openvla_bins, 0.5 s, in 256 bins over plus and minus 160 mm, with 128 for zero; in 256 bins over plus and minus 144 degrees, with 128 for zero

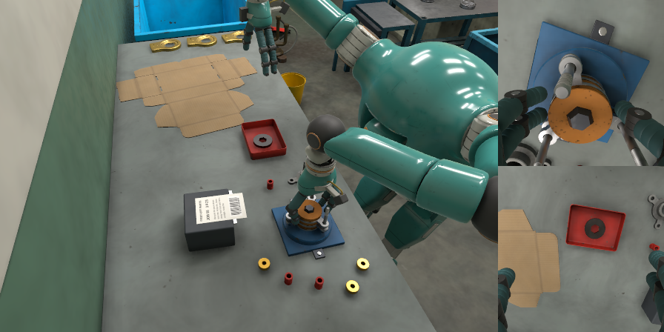R 23 -292 935, 1 72 70, 41 63 -66, 126, tips 0 -75 146, 12 74 147, -12 74 147. L 144 107 818, 0 71 70, -87 35 -35, 66, tips 0 42 145, 12 -41 147, -12 -41 147. Base. Camera 715, -1 -72 -70

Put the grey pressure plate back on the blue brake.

128 128 128 128 128 128 255 128 128 128 128 128 128 128 128 128 127 103 103 128 128 128 134 128 128 128 128 128 128 128 128 128 128 128 128
